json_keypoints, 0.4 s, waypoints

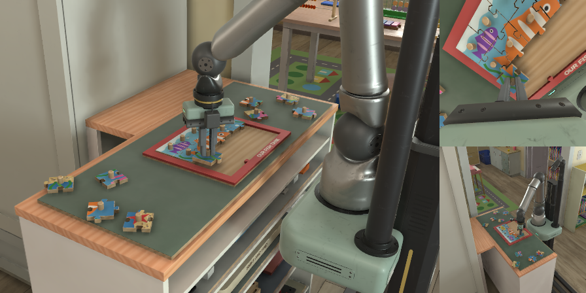R 354 137 53, 0 0 -100, -69 -73 0, 11. Base. Camera -223 1082 643, 44 -77 -46, -86 -51 3
{"arm": {"points": [354.5, 137.9, 173.1, 365.1, 148.5, 53.1, 343.8, 126.2, 53.2]}, "base": [0.0, 0.0, 0.000]}

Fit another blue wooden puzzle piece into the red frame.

{"arm": {"points": [355.2, 138.2, 164.5, 362.1, 144.9, 44.5, 348.4, 130.4, 44.6]}, "base": [0.0, 0.2, 0.000]}
